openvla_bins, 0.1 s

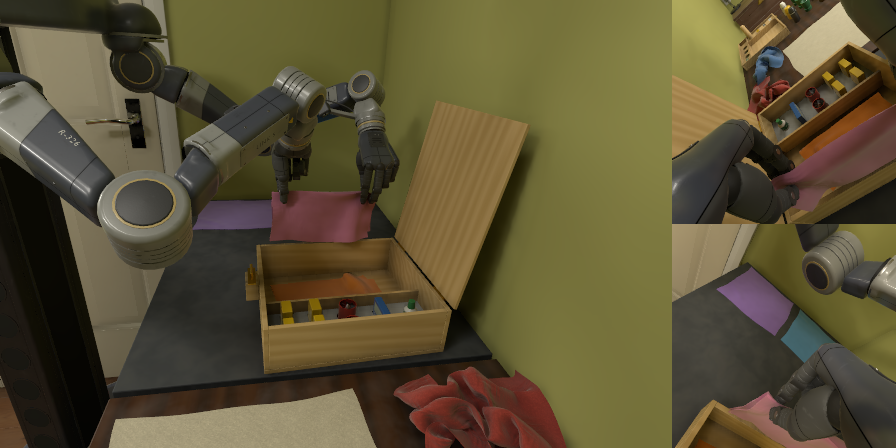R -108 -59 784, -5 91 40, -22 -40 89, 0, tips 15 38 125, 16 52 126, 6 45 63, -10 43 56, -22 41 51. L 67 -56 818, -5 91 40, -22 -40 89, 0, tips 15 -34 124, 24 -48 125, 6 -48 125, -10 -43 56, -22 -41 51. Base. Camera 469, 5 -91 -40

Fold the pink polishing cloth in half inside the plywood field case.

130 135 122 128 128 128 0 128 128 128 128 128 128 128 128 128 128 128 128 128 128 128 130 135 122 128 128 128 0 128 128 128 128 128 128 128 128 128 128 128 128 128 128 128 128 128 128
